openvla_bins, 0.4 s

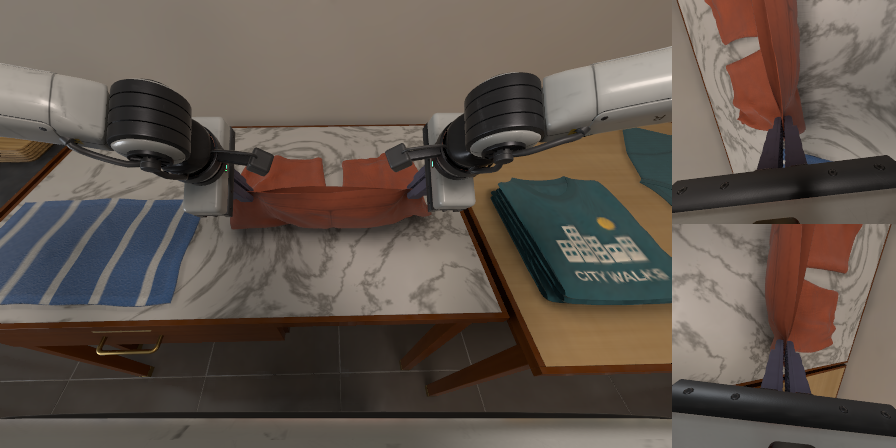R 153 -65 501, -2 14 99, -2 -99 14, 4. L -174 -58 495, -1 13 99, 2 99 -13, 4. Base. Head 0 52. Camera 683, 0 -62 -79

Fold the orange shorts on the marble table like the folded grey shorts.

129 174 137 118 129 127 8 129 175 137 115 128 128 0 128 128 128 128 128
